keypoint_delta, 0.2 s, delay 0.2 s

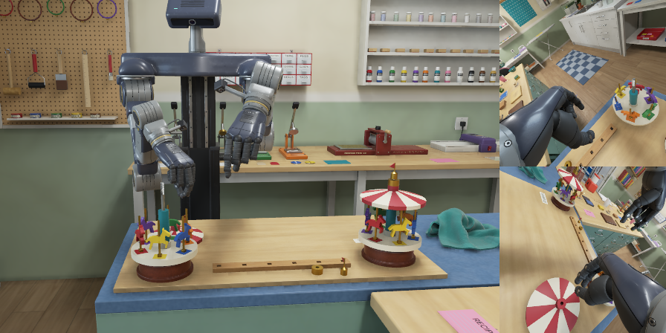R -179 321 1165, 2 100 -1, 77 -3 -64, 2, tips 15 37 124, 24 53 125, 6 55 125, -10 40 66, -21 39 60. L -38 215 979, -17 98 4, 25 0 97, 30, tips 15 -15 124, 15 -78 125, 6 -44 75, -9 -40 66, -21 -39 59. Base. Camera 470, 0 21 98, 100 -1 0

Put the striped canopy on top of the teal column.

R485537505474502533522499465t500481500i500523500m500521501r500500500l500500500 L500501500499499495501499504t500500500i500501500m500500500r500499500l500500500 B500500500
